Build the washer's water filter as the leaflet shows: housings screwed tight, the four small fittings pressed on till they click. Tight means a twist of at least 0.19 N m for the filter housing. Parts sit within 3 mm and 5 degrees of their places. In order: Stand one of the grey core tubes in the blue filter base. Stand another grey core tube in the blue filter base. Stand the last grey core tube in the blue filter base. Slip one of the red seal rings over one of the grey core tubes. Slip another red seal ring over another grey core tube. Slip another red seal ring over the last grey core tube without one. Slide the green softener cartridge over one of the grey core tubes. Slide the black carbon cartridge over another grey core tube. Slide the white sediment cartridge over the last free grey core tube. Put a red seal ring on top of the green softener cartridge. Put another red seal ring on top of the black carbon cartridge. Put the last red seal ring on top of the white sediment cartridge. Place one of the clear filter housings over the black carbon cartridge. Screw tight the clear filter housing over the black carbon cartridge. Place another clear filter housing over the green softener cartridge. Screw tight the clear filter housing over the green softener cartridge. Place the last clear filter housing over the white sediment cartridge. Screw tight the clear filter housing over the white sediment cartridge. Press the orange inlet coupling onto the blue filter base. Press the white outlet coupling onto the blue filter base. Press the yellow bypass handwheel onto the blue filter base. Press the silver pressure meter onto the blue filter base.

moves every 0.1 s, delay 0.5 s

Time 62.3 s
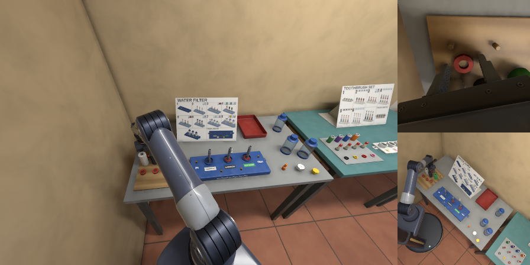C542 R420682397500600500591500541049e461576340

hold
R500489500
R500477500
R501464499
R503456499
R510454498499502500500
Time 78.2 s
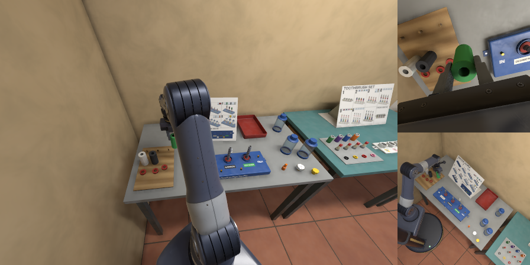C542 R467639392500600501599500511038e491543322

R555490497
R554492497
R554493497
R556494497
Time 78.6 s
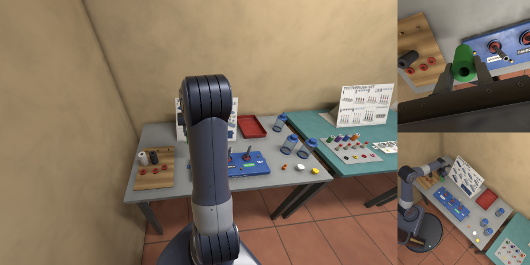C542 R490631391500600501599500511038e501538315

R555496497
R555498497
R555499497
R556501497
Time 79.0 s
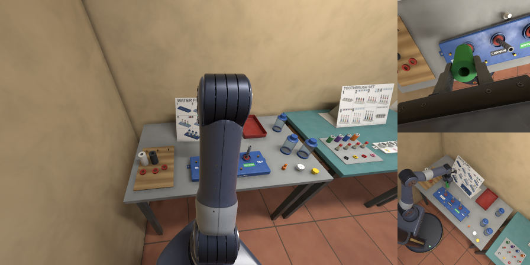C542 R514627390500600500599500511038e509536312

R555503497
R552505497
R548506497
R536508498
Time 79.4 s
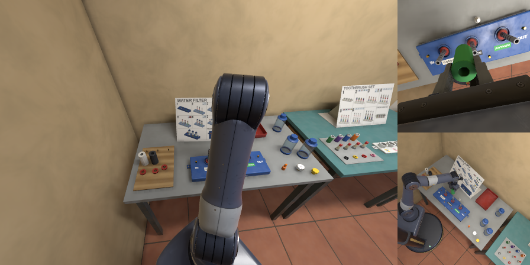C542 R538626388500600500599500511038e517536312

R523509499
R510505499
hold
R499499500
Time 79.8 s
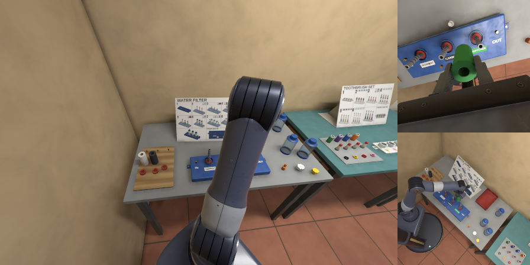C542 R562628387500600500599500511038e526539315

hold
hold
hold
R499499499
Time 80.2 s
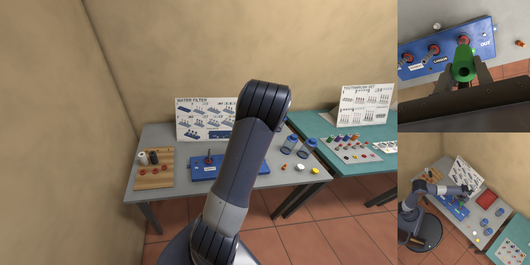C542 R571631386500600500599500511038e532542317

R498499499
hold
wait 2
R500506499
R500512499
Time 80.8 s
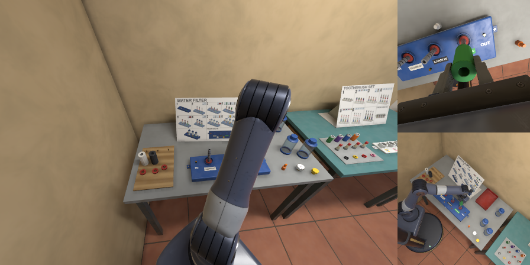C542 R571631387500600500599500511038e532542317

R500513499
R500511499
R500516499
R500522500500501500500
R499527500
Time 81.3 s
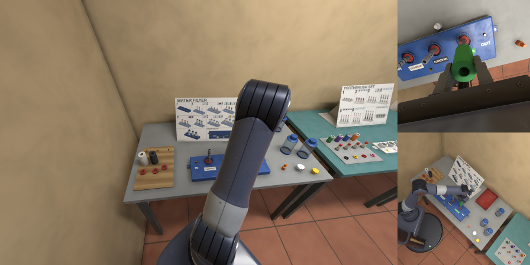C542 R571632387500600500599500511038e532542318

R499529499
R499529500
R499529500
R499525500
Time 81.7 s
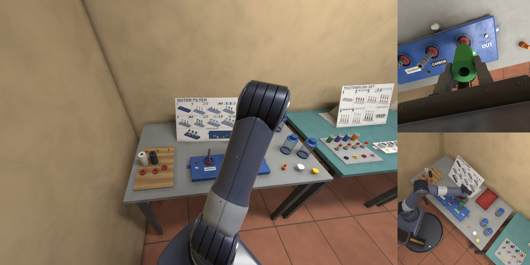C542 R571638386500600500599500511038e533543319

R500519499
R500510499
hold
hold
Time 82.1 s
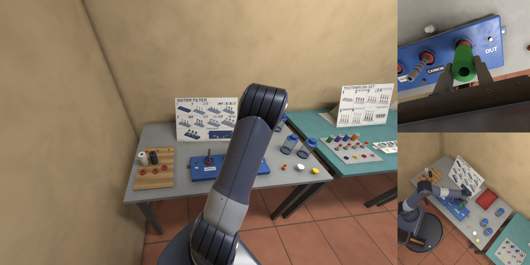C542 R571651387500600500599500510038e535547324

R499500499500500500514
R499500499500500500512
hold
R500499500
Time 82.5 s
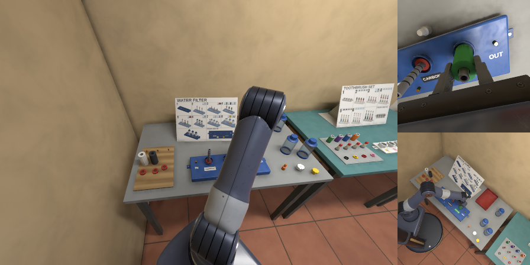C542 R571660387500600500599500510038e537550327

R500493500
R500483500
R499472499500499500500
R497464499
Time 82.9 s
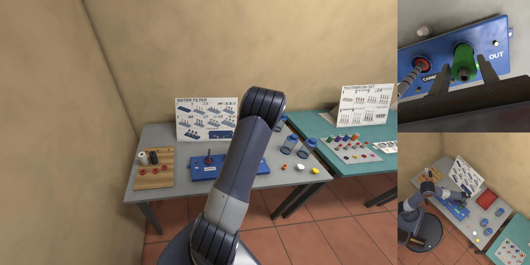C542 R570660386500600500599500510050e537550327

R489463499500497500508
R475469499500494500500
R461478499500492500500
R452485498500492500500
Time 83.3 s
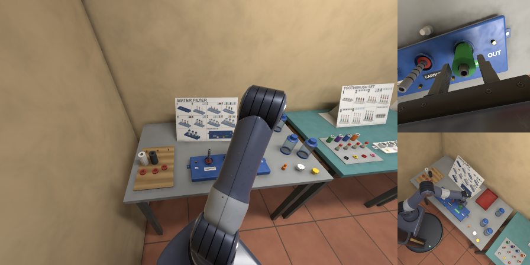C542 R571655387500600500599500511050e536549326

R447491498500492500500
R446494498500491501500
R446497498500491501500
R446499498500491500500
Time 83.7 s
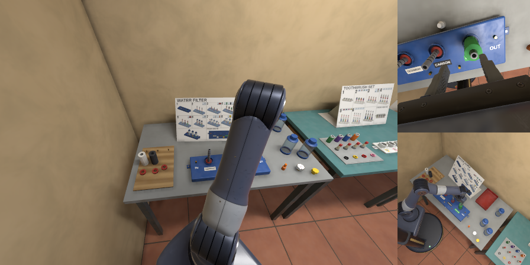C542 R563641387500600500599500517058e531543320

R446500499500491500500
R446501499500491501500
R447502499500491501500
R447503499500492501500
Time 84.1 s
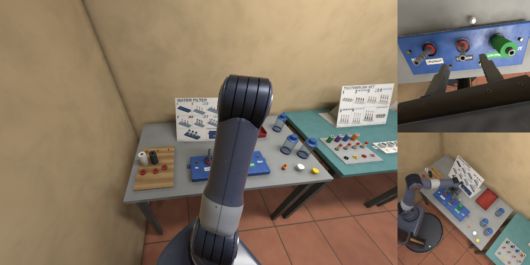C542 R540637386500600501595500530058e521538315

R446504498500491501500
R447505498500491500500
R447506498500492500500
R447507499500491501500
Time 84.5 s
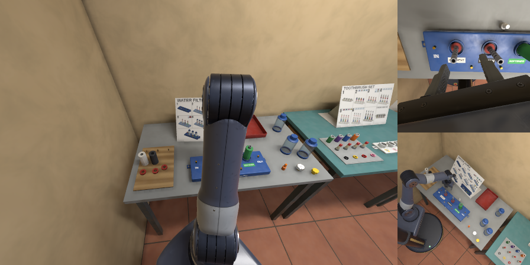C542 R516637386500600501590499543058e512536313

R447508499500491501500
R448508499500491501500
R448509499500491501500
R448510499500491501500
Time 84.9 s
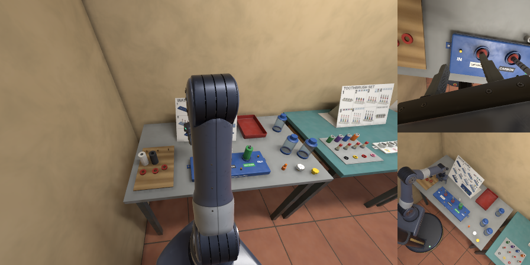C542 R492639386501600501584499554058e504537313

R449511499500492500500
R449513499500492500500
R451515499500491501500
R454517499500491501500
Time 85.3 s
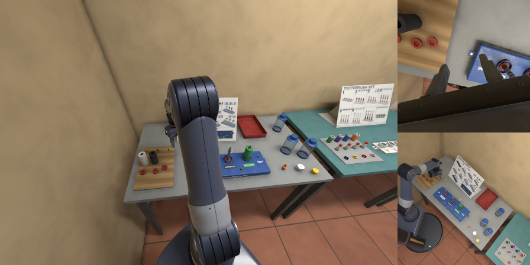C542 R469643385500600500576500565058e495539317

R463518499500493501500
R477517499500495501500
R490512499
R497505500
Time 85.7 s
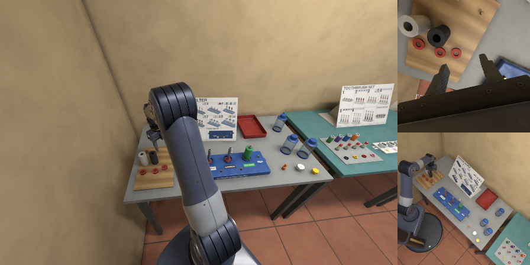C542 R446649385501600500567499575058e483545321

hold
hold
hold
hold
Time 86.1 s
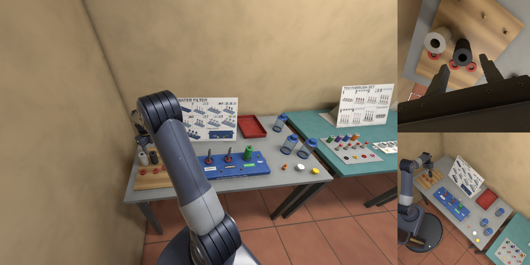C542 R432656385500600500559500581058e473552326

hold
R502499499
R503499499
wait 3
R500505499501499500500
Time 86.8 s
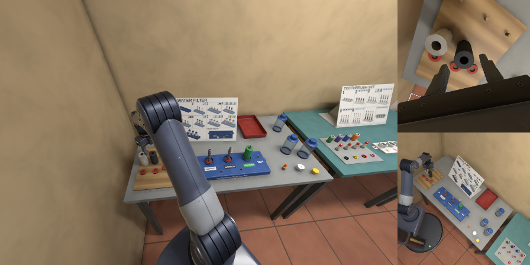C542 R431657385500600500559500581058e473553326

R500512499
R500518499
R501520499
R501517499
R501512500
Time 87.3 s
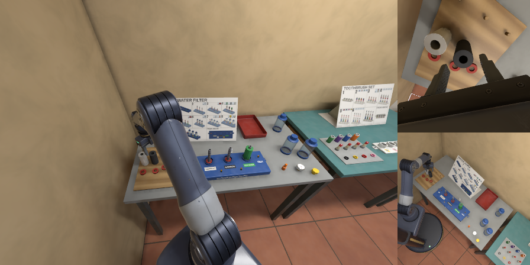C542 R432657385500600500559500581058e473553326

R501506500
hold
hold
R501499500500500500460
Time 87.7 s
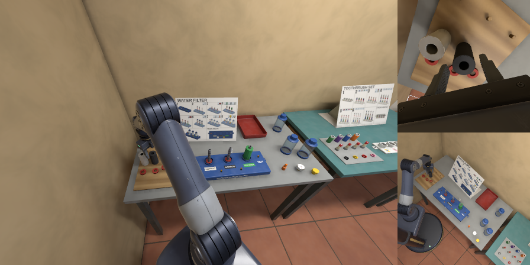C542 R432664385500600501558500581058e471556328

R501499500500500500460
R501499499500500500460
R501499499500500500460
R500499499500500500461
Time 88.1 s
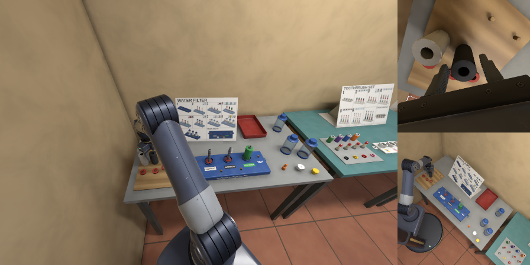C542 R432668385500600501558500581058e470557329

hold
hold
hold
R502488500500501500500
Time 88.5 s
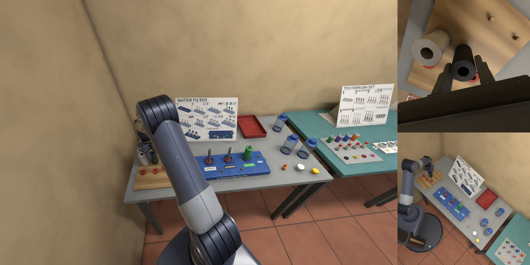C542 R432668385500600501558500581039e470557329

R504476500500503500500
R511465499500506500500
R521458499500508500500
R532459499500510500500
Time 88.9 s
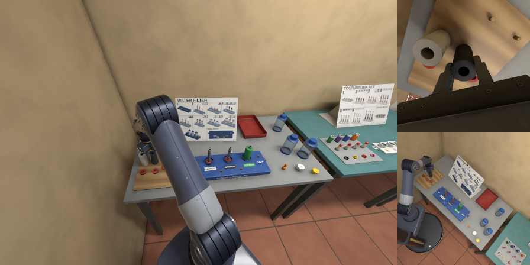C542 R431668385500600501558500581038e470557329

R541465499500510500500
R545471500500510500500
R548475499500510500500
R551478499500511500500
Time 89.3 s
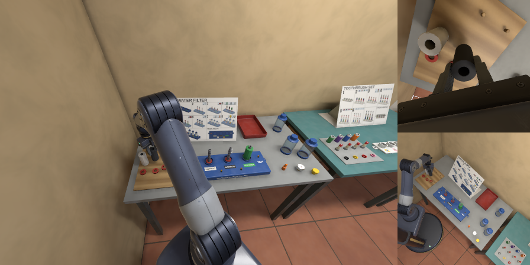C542 R435657385500600501564499577038e474553326

R551481499500511499500
R552484499499510499500
R553486500499510500500
R554488500500510500500
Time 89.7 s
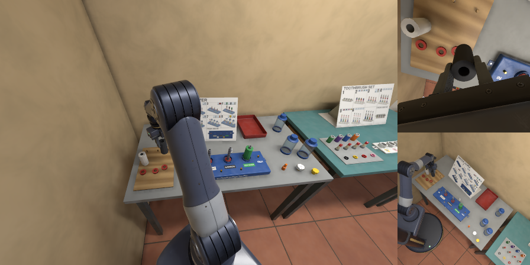C542 R453642384500600501575500567038e485543319

R553489499500510499500
R553490499500511499500
R553492500500511500500
R554494500500510500500
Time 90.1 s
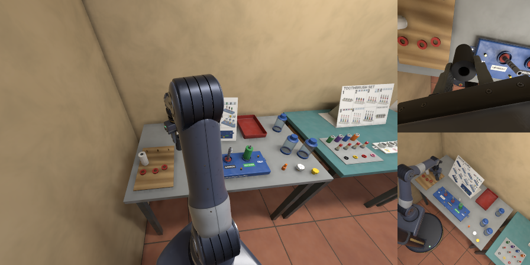C542 R475634384500600500584500554038e496537313

R554495500500510499500
R554496500500510499500
R554497500500510499500
R552500500500510499500
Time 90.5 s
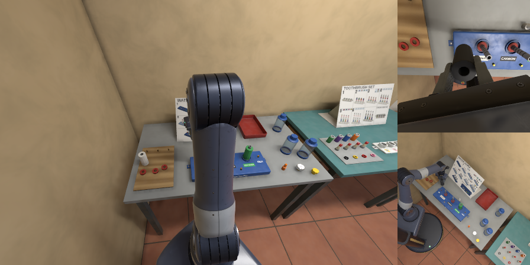C542 R499630384500600500592500539038e505534308

R547502500500509500500
R535505500500507500500
R523507500500505499500
R510505500
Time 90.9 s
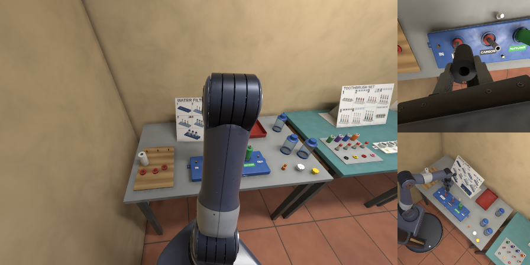C542 R523628384499600500597500525038e512534307

hold
R500499499
hold
hold
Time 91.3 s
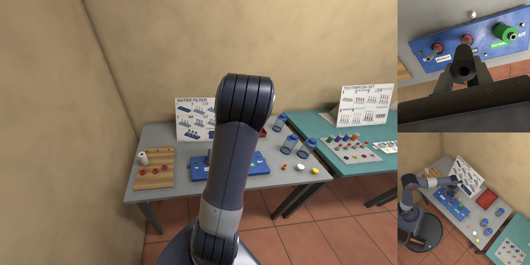C542 R541629384499600500599501512038e518535309

hold
R499500500
R498500500
hold
hold
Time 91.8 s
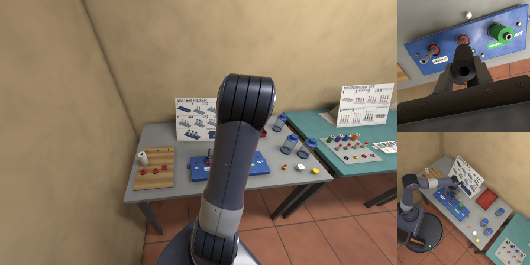C542 R542630384500600500599500511038e519536310

hold
R500506499
R500511499500501500500
R501512499
R500511499
R500517499
R500523500
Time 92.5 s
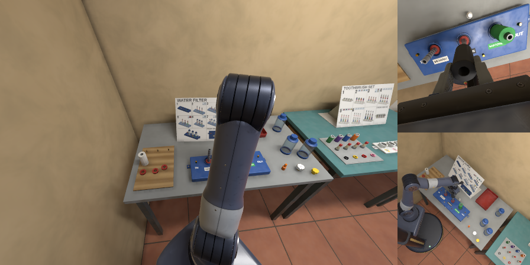C542 R542631384500600500599500511038e519536310

R500527500
R499529500
R499529500501500500500
R500529499
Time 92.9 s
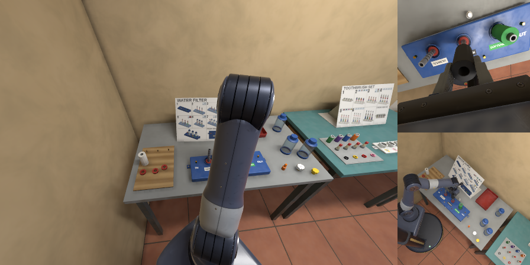C542 R542636384500600500599500510038e520537312

R500525499
R500519500
R500510500
R500502499
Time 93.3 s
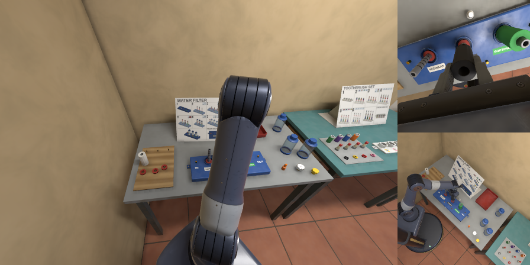C542 R542647384500600500599500510038e522540318

hold
hold
R500500499500500500514
R500500499500500500512
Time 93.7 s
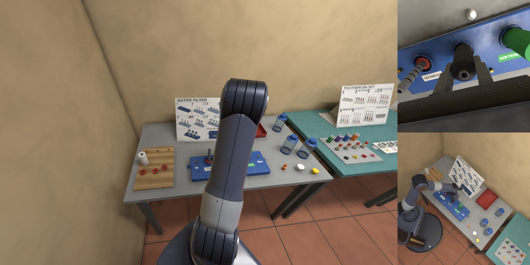C542 R542659384500600501599500510038e523543323

hold
hold
R499498500
R499489500
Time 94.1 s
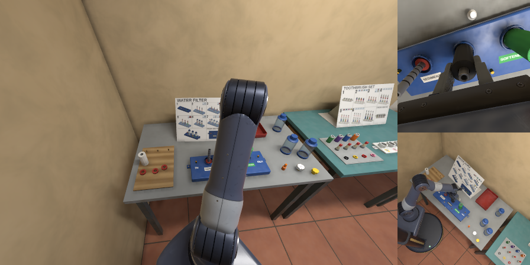C542 R542659384500600501599500511038e523543324

R500477500
R499467500
R495463499500500500508
R482466499
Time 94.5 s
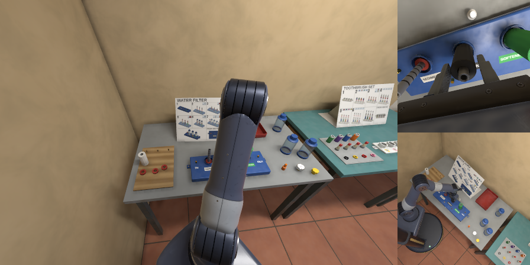C542 R542660384500600501599500510050e523543324

R469473499
R457482499
R450488499
R447493499
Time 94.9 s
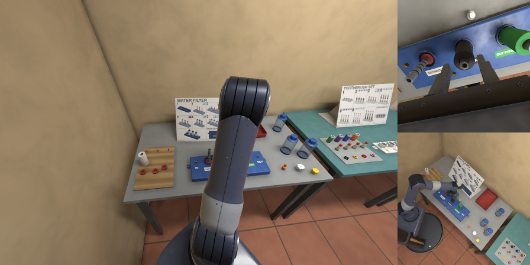C542 R541649384500600501599500510050e522540319

R447496499
R448499499499500501500
R447501499
R447502499
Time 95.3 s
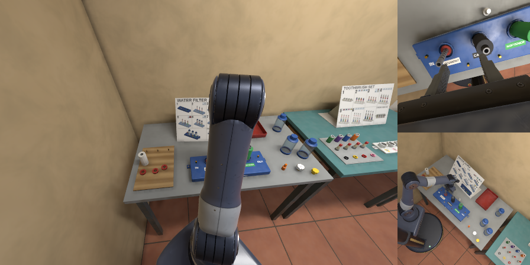C542 R527638384500600501599499510058e515536312

R447503499
R447504499
R447506499
R447506499
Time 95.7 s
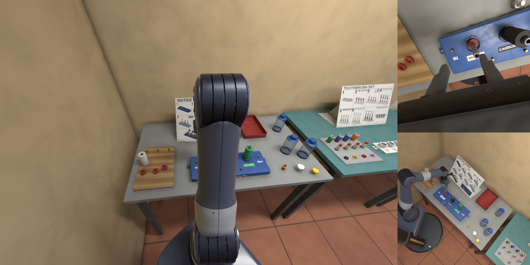C542 R503637384500600500599500510058e508535310

R448507499
R449508499
R448509500
R448510500
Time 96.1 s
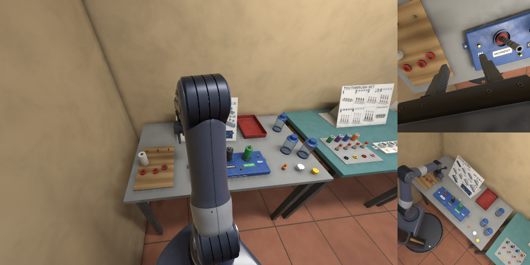C542 R480638383500600500599500510058e500537312

R449511499
R450513499
R451514499500500500500
R454517499
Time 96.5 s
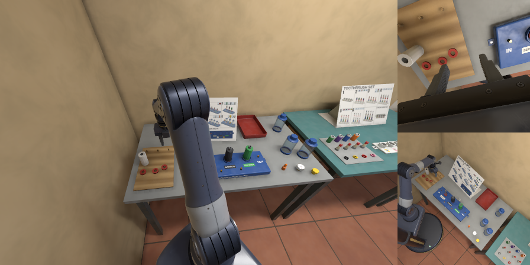C542 R456642383500600500599500510058e490540316

R459519500
R471518500
R485515499
R495508499
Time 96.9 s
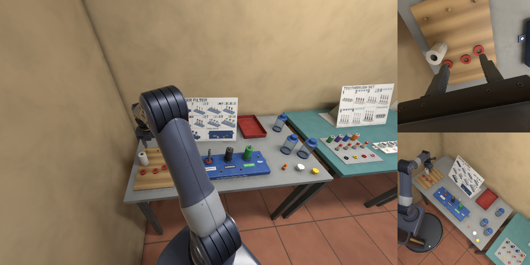C542 R433647383500600500599500510058e478547321

R499503500
hold
hold
hold
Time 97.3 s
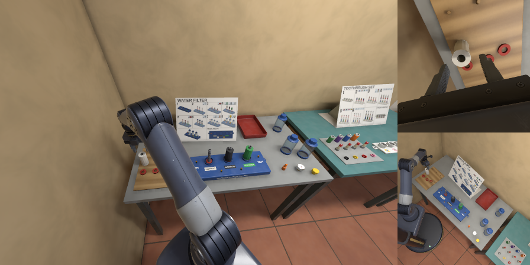C542 R418655383501600500599499510058e466557326

hold
R502498499
R503498499
hold
hold
